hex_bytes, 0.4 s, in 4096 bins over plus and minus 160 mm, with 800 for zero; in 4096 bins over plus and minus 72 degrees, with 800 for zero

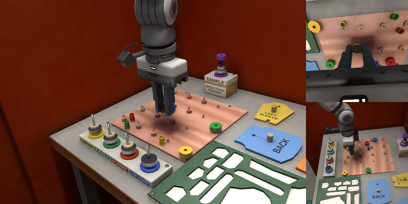R 0 303 568, 0 100 1, -70 0 71, 21. Base. Camera 368, -4 45 89, 100 9 0

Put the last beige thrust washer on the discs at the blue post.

B955ED6C9800800800E6E800800800
